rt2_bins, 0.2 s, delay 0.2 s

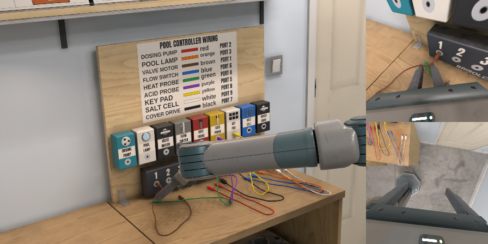R 424 -378 560, 0 0 -100, 0 -100 0, 128. L 780 446 31, 58 44 -68, 61 -79 0, 24. Base. Camera -643 1184 783, 82 -49 -29, -53 -85 -5

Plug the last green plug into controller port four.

0 128 128 128 128 128 128 0 132 130 124 128 128 128 207 128 128 128
